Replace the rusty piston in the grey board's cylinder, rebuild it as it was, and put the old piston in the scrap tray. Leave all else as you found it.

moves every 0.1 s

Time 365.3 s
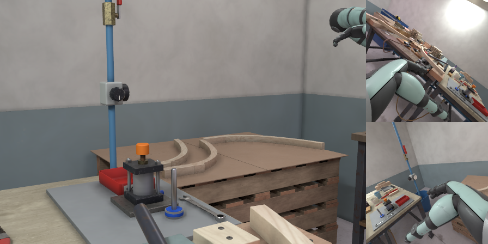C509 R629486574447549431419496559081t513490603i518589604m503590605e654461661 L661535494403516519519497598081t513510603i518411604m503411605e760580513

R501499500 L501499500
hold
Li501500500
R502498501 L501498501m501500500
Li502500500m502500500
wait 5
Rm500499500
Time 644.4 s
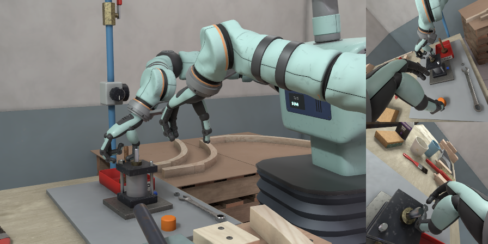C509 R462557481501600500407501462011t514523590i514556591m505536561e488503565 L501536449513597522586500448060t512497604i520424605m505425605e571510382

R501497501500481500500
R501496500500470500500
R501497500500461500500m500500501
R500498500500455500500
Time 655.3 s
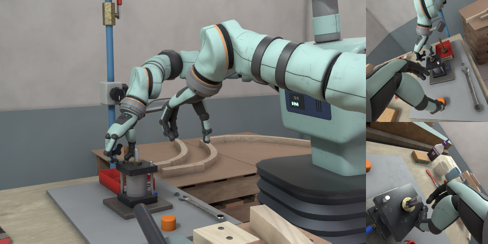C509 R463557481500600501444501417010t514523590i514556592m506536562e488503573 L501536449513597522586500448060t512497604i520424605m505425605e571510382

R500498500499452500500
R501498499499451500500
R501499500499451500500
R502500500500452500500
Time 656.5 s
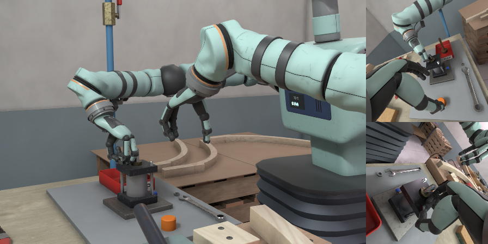C509 R463558480500600500577500436010t514523590i514556592m506536562e490513548 L501536449513597522586500448060t512497604i520424605m505425605e571510382

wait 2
Rt500504500i500495500
hold
Rt500504500i500495500
R501498501t500498500i501495500
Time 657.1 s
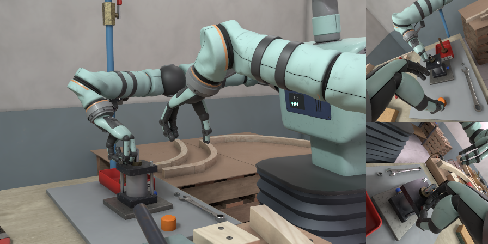C509 R463558480500600500577500436006t514526590i515552592m506536562e490513548 L501536449513597522586500448060t512497604i520424605m505425605e571510382

Ri501495500
Ri501495500
Ri500499500
R501499502500502500500t500504499i500497498
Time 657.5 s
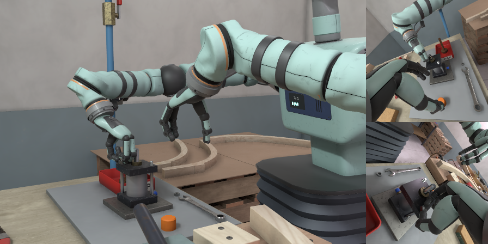C509 R463558480500600500577500436006t514523590i516547592m506536562e490513548 L501536448513597522586500448060t512497604i520424605m505425605e571510382

R501499502499508500500t501508498i501494496m500500497
R501498502499516500500t501510497i502492495
R500498502500526500500
R500498502500534500500t501510496i501490495m500500497
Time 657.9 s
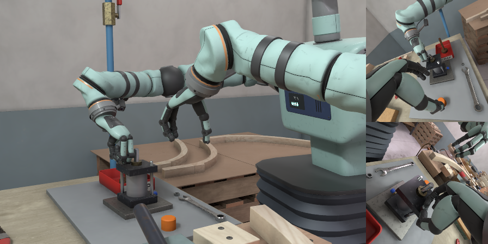C509 R463558480500600500560500420004t514526590i517547592m506537559e489514556 L501536448513597522586500448060t512497604i520424605m505425605e571510382

R501498503500538500500
R501498503500540500500m500500497
R501499502500541500500m500500497
R501499502499541500500
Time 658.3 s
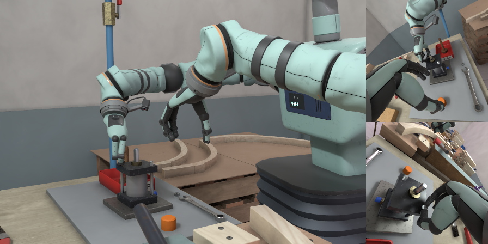C509 R462558480500600501504501400003t514526590i515548592m506537556e488512570 L501536449513597522586500448060t512497604i520424605m505425605e571510382

R501499502499541500500
R502499502500541500500t502508496i502490494m500501498
R502499502500541500500
R502499502500541500500
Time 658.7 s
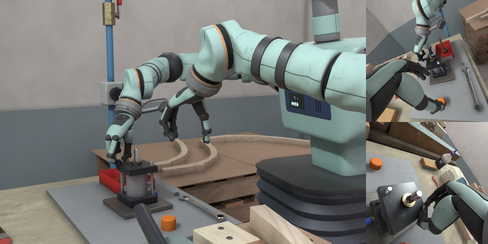C509 R462558481500600501446501416003t514526590i515548593m506537553e488504573 L501536449513597522586500448060t512497604i520424605m505425605e571510382

R503499501500540500500
R503499501500537500500
R503499501500530501500
R503499500500521501500t501506497i502492495
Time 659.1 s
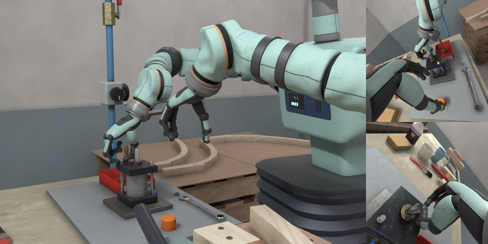C509 R462558482500600500410500456004t515527590i515548593m506538553e488500566 L501536449513597522586500448060t512497604i520424605m505425605e571510382

R502499500500511500500t500502499i500497498
R502499500500504500500t500499500i500501500
Rt500498500i499501500
Rt500498500i500502500
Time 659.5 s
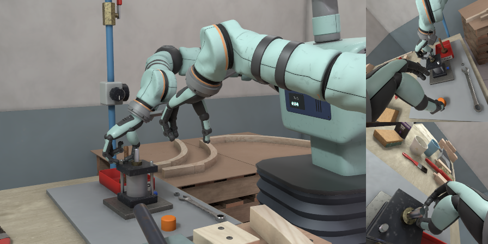C509 R462558481500600500406500465005t514526590i515549593m506538553e488499564 L501536449513597522586500448060t512497604i520424605m505425605e571510382

Rt500497500i500502500
R501498501t499495500i499507499m500500501
R501498501t500497500m500499505
Rt500500501m500500505
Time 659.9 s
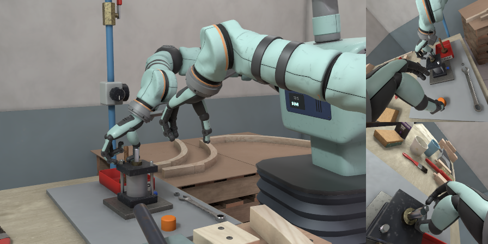C509 R462558481500600500406500465011t514522590i515553592m506538554e488499563 L501536449513597522586500448060t512497604i520424605m505425605e571510382

Ri500501500m500500505
R501498501500498500500m500500505
R501498501500491500500
R501497501500481500500
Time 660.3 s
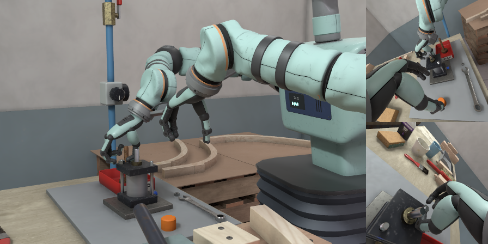C509 R462558481500600500408500460011t514522591i514556592m506537561e488500565 L501536448513597522586500448060t512497604i520424605m505425605e571510382

R501497501500470500500
R500497501500461500500
R500497500500455499500
R501497500499452499500
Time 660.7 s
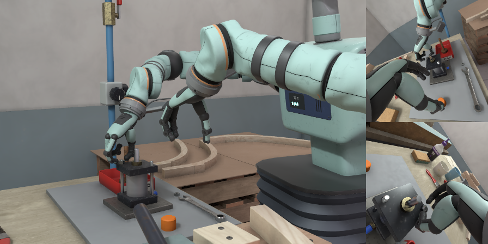C509 R462557481500600502444502417011t514523591i514556592m506537562e488503572 L501536449513597522586500448060t512497604i520424605m505425605e571510382

R501497500499452500500
R501498500499452500500
R501499500499452500500
R502500499499452500500
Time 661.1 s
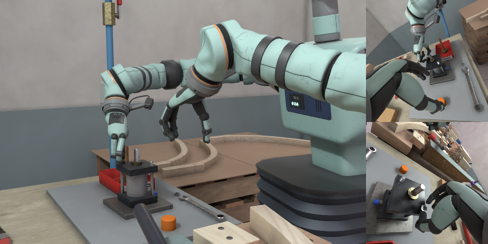C509 R462557481500600501513501401011t514523591i514556592m506537562e488511569 L501536449513597522586500448060t512497604i520424605m505425605e571510382

R503500499499453500500
R503501500499456500500
R503500501500465500500
R502500501500475501500
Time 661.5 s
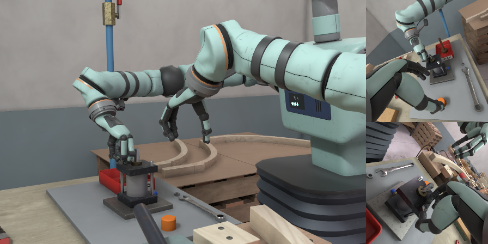C509 R463558480501600499569499428011t514523591i514556592m506537562e489514553 L501536449513597522586500448060t512497604i520424605m505425605e571510382

R502500501500487501500
hold
hold
hold
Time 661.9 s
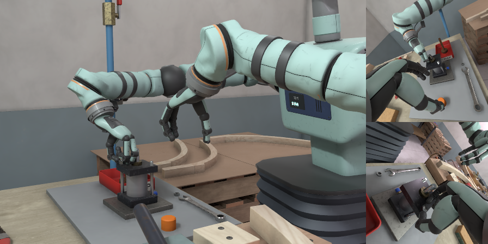C509 R463558480500600499577500436011t514523591i514556592m506537562e490514548 L501536449513597522586500448060t512497604i520424605m505425605e571510382

R501498502501500500500t500502500i500497500
Rt501505500i501495500
Ri501495500
Ri501495500
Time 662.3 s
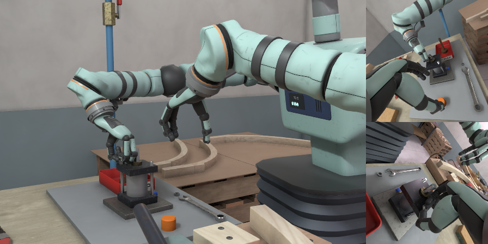C509 R463558480500600500577500436006t515525591i515552592m506537562e490514548 L501536448513597522586500448060t512497604i520424605m505425605e571510382

Rt500498499i500495500
Ri500495500
Rt500499499i500499499
R501499501500502501500t501504498i501497497
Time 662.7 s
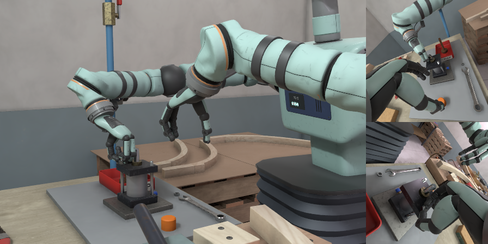C509 R463558480500600500577500436006t514524590i515548592m506537562e490514548 L501536449513597522586500448060t512497604i520424605m505425605e571510382

R500499501500508500500t501508497i502494496m500500497
R501498502500516500500t501509497i502492496
R500498502500526500500
R500498502500534500500t501509496i501491495m500500497
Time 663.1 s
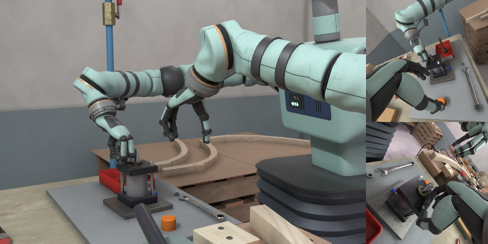C509 R463558480500600501560501420004t515526590i517547592m506537559e489514556 L501536448513597522586500448060t512497604i520424605m505425605e571510382

R501498503500538500500i500491495
R501499503499540500500t501509496m500500497
R501499502499541500500m500500497
R500498502500541500500
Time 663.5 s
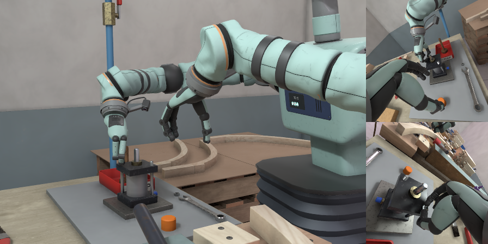C509 R462558480500600501512501401003t514526590i516548592m506537556e488512570 L501536449513597522586500448060t512497604i520424605m505425605e571510382

R500499502500541500500
R501499502499541500500m500501498
R501499502499541500500
R501499502500541500500
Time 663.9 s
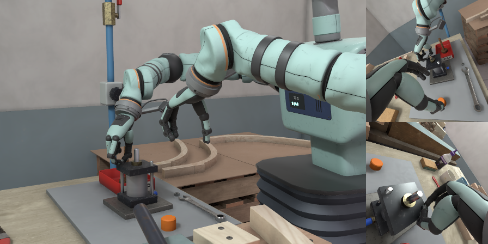C509 R462558481501600500445501416004t514526590i515548592m506538553e488504573 L501536449513597522586500448060t512497604i520424605m505425605e571510382

R502499502500540500500
R502499502500537500500
R502498501500529500500
R502498501500521501500t501507497i501492496
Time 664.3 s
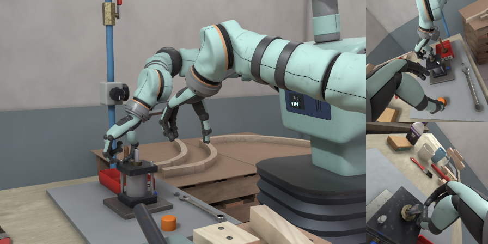C509 R462558481501600500410501456004t514526590i515548592m506538553e488500566 L501536449513597522586500448060t512497604i520424605m505425605e571510382

R502498501500512501500t500502499i500497499
Rt500499500i500501500
Rt500498500
Rt500497500i500502499
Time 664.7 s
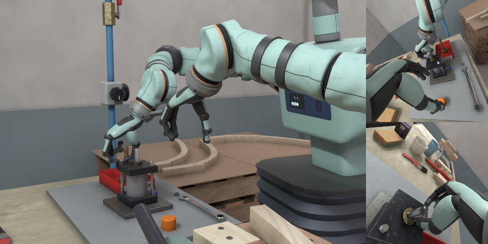C509 R462558481500600500406500465005t514526590i515549592m506538553e488500564 L501536449513597522586500448060t512497604i520424605m505425605e571510382

Rt500497500i500502499
Rt499496500i499506499m500500501
Rt500499500i499506500m500499505
Rm500498506
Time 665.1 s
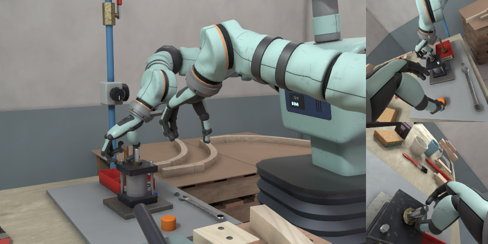C509 R462558481500600500406500465012t514522590i515554591m506538554e488500564 L501536449513597522586500448060t512497604i520424605m505425605e571510382

Rm500499506
R501499501500498500500m499500505
R501498501500491500500
R501497501500481500500
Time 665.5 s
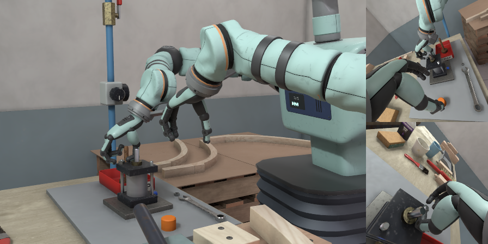C509 R462558481500600500407500462011t514523590i514556592m505536561e488500565 L501536449513597522586500448060t512497604i520424605m505425605e571510382

R501497501500470500500m500500501
R500497501500461499500
R500497500500455499500
R500497500499453500500
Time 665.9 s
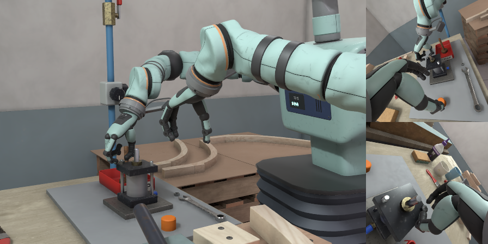C509 R462557481501600502444502417011t514523590i514556592m505536562e488503572 L501536449513597522586500448060t512497604i520424605m505425605e571510382

R501497500499452500500
R501498500499451500500
R501499500499451500500
R502500500499452500500
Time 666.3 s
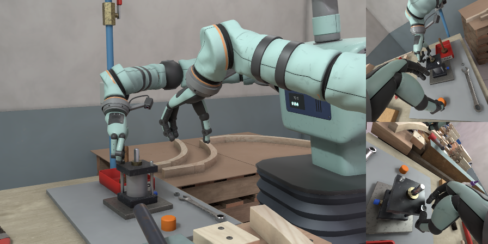C509 R462557481500600501513501401011t514523590i514556592m505536562e488511569 L501536449513597522586500448060t512497604i520424605m505425605e571510382

R503500499499453500500
R503501500500457500500
R503501500500466501500
R503500500500475501500
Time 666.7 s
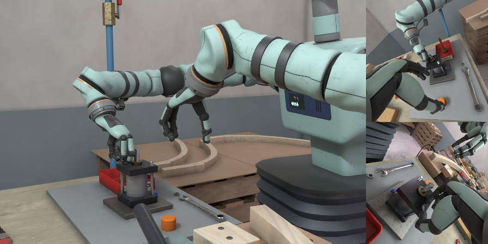C509 R463558480500600500569500428011t514523590i514556592m505536562e489514553 L501536448513597522586500448060t512497604i520424605m505425605e571510382

R502499501500487500500
R501498502500496500500
hold
R501499502501500501500
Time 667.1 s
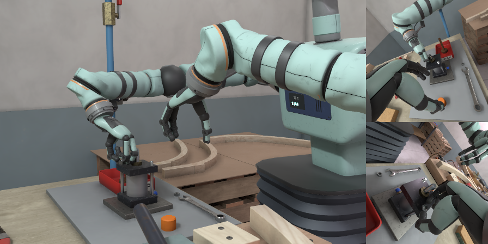C509 R463558480500600500577500436011t514523590i514556592m505536562e490514548 L501536449513597522586500448060t512497604i520424605m505425605e571510382

hold
Rt500502501i500497500
R502498501500502500500t501504501i501495500
R502498501500503500500i501495500
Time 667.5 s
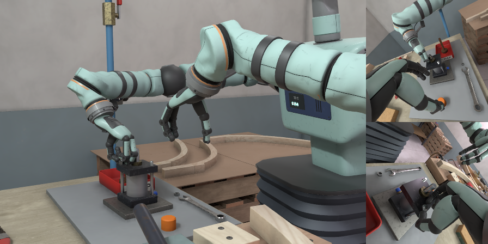C509 R463558480500600501577501436009t514524591i515554592m505536562e490514548 L501536448513597522586500448060t512497604i520424605m505425605e571510382

Rt500503500i501495500
Rt500498500i501495500
Ri500495500
Ri500495500
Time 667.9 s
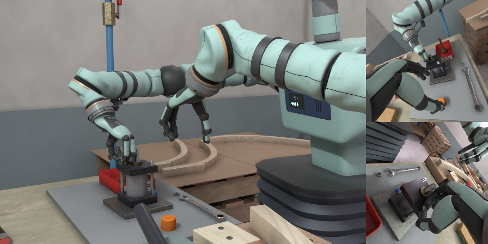C509 R463558480500600501576501435006t515524591i516549592m505536562e490514549 L501536449513597522586500448060t512497604i520424605m505425605e571510382

R501499501500501500500t500500499i500499499
R500499502500502500500t500505498i500497498
R500499502499508500500t500508497i501494496m500500497
R501498502499516500500t501510496i502492495
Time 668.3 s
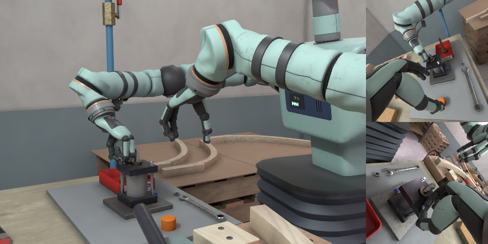C509 R463558480500600500572500430004t514525590i515547592m505536561e490514551 L501536448513597522586500448060t512497604i520424605m505425605e571510382

R500498502500526500500t501508497
R500498502500533500500t502509497i502490495m500500497
R501498503500537500500
R501498503500540500500t501509496m500500497
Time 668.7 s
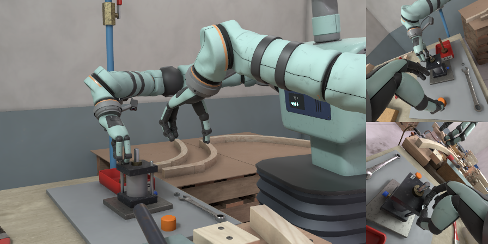C509 R462558480500600501533501406003t514526590i519547592m505537558e489514564 L501536449513597522586500448060t512497604i520424605m505425605e571510382

R501499502500541500500m500500497
R501499502500541500500
R501499502500540500500
R502498502499540500500t503509496m500501498
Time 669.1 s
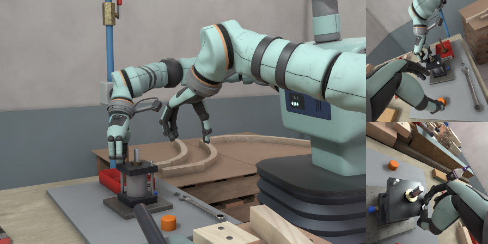C509 R462558481501600501472502404003t514526590i519547592m505537555e488508573 L501536449513597522586500448060t512497604i520424605m505425605e571510382

R502499502499541500500
R502499502500540500500e499493490
R503498501500539501500
R503498501500536501500
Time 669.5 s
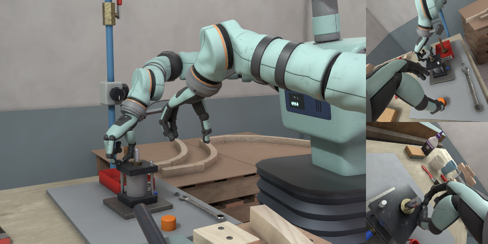C509 R462558481501600500423501437003t514526590i519547592m505538553e488503570 L501536449513597522586500448060t512497604i520424605m505425605e571510382

R502498501500529500500t503509496i498490493
R502498501500521500500t503506497
R502498500500512501500t501502499i499497498
Rt500499500i501500500
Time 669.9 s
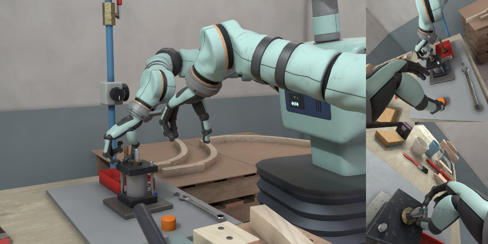C509 R462558481500600500406500465003t514526590i519547592m505538553e488501564 L501536449513597522586500448060t512497604i520424605m505425605e571510382

Ri501502500
Rt500498500i501502500
Rt499497500i500502500
R501499501t499494500i500508499m500499503
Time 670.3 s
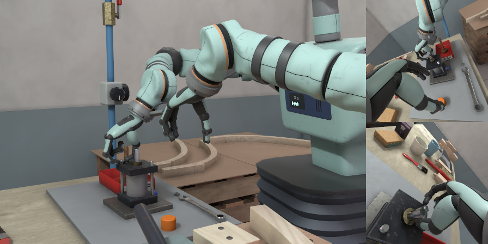C509 R462558481500600500406500465007t514524590i520549592m505538553e488501564 L501536449513597522586500448060t512497604i520424605m505425605e571510382

Rt500497500i498507499m500499506
Rt501500500i497505499m500499506
Ri496502500m500500505
R501498501500498500500m500500504
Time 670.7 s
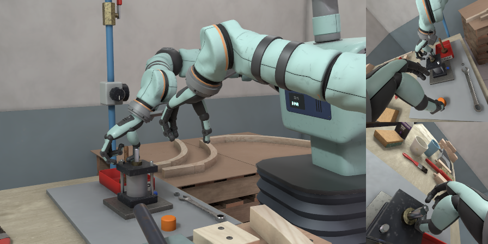C509 R462558481500600500406500465012t514522590i517556591m505536559e488501564 L501536449513597522586500448060t512497604i520424605m505425605e571510382

R501497501500491500500t500501500i498500500
R501497501500481500500
R501497500500470499500
R500497501500461499500
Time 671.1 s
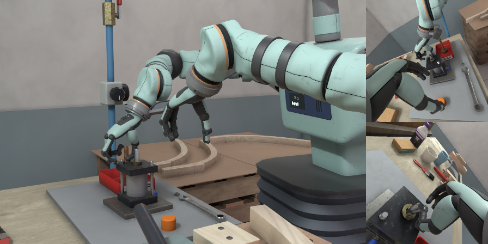C509 R462558481501600501419501441011t514523590i515556592m505536562e488503569 L501536449513597522586500448060t512497604i520424605m505425605e571510382

R500497501500455500500
R501497500499453500500
R501497500499452500500
R501498500499451500500
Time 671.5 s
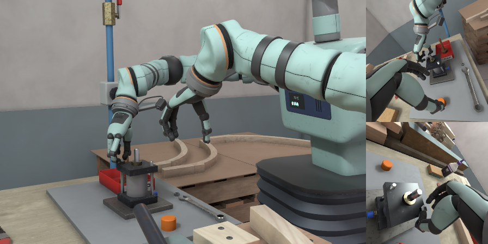C509 R462557481501600501476502403011t514523590i515556592m505536562e488508573 L501536449513597522586500448060t512497604i520424605m505425605e571510382

R501499499499451500500
R502500499499452500500
R503501500499454500500
R503500500500456501500
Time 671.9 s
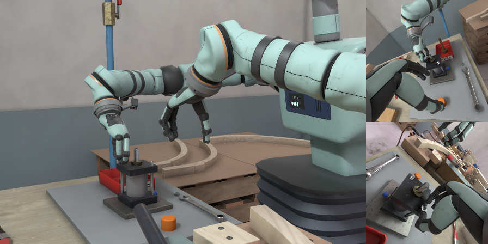C509 R462557480500600500546500411011t514523590i515556592m505536562e489514561 L501536449513597522586500448060t512497604i520424605m505425605e571510382

R503500500500465501500
R503500501500476500500
R502499501500487500500
hold
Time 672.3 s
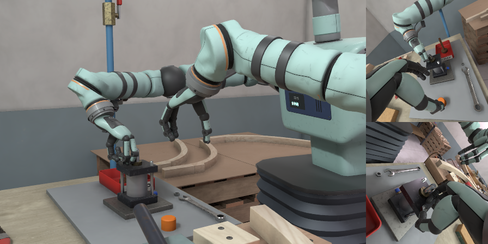C509 R463558480500600500577500436011t514523590i515556592m505536562e490514548 L501536448513597522586500448060t512497604i520424605m505425605e571510382

R501499502
hold
hold
hold
R502498501t500505500i500495500
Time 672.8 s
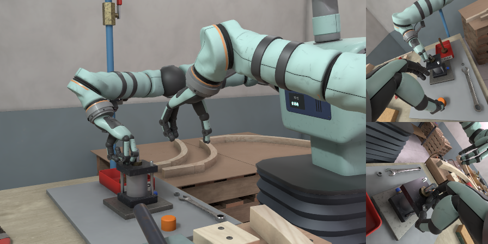C509 R463558480500600500577500436011t514523590i515556592m505536562e490514548 L501536449513597522586500448060t512497604i520424605m505425605e571510382

hold
Ri500495500
Rt500498500i500495500
Ri501495500
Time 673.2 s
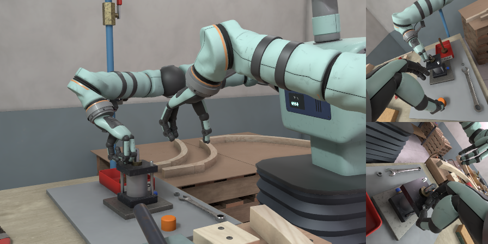C509 R463558480500600500577500436006t514525591i515550592m505536562e490514548 L501536449513597522586500448060t512497604i520424605m505425605e571510382

Ri501495500
Ri500499500
R501499501500502500500t500504499i500497498
R501499502500509500500t501507497i501495496m500500497
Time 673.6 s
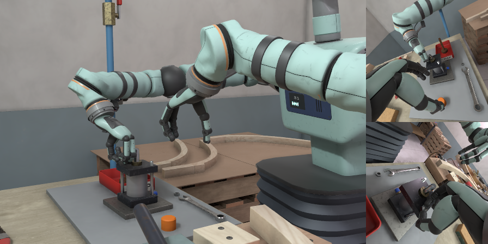C509 R463558480500600500575500434005t514524591i515547591m505536562e490514548 L501536448513597522586500448060t512497604i520424605m505425605e571510382

R501498502500516501500t501508497i501493496
R500498502500525500500t501508497
R501498502500534500500t501509497i502492496m500500497
R501498502500538500500t501509496i502491495
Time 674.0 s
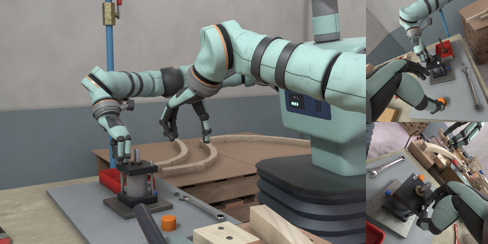C509 R463558480500600501548501412004t514526590i516547592m505536559e489515560 L501536449513597522586500448060t512497604i520424605m505425605e571510382

R501498502500540500500m500500497
R501498502500541500500m500500497
R501498502499541500500
R501498502499541500500
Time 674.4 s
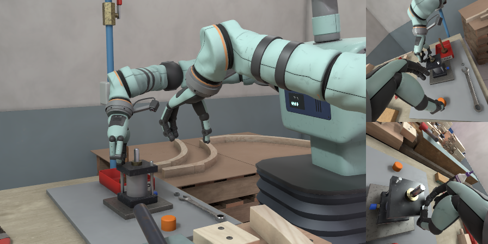C509 R462558481500600501481501402003t514526590i517547592m505537555e488511572 L501536449513597522586500448060t512497604i520424605m505425605e571510382

R502498502500541500500m500501498
R502498502500541500500
R502498502500541501500
R502498502500539501500
